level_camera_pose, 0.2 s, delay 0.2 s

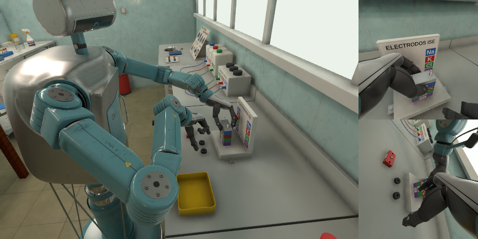R 59 466 628, 34 94 -9, 55 -12 83, 56, tips 14 -2 125, 15 95 126, 6 43 74. L 160 462 697, 5 77 -64, -100 0 -8, 25, tips 15 -26 125, 22 -66 126, 4 -67 125. Base. Camera 561, -3 51 86, 100 6 0
R515616407534594491555488583056t500500500i500500500m500500500 L540615424505577436400500492025t500500500i500500500m500500500 B500500500

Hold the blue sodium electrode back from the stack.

R516613407548587494529490595056t500499500m499500500 L540609424505577436400500492010t502484495i499512496m500505498
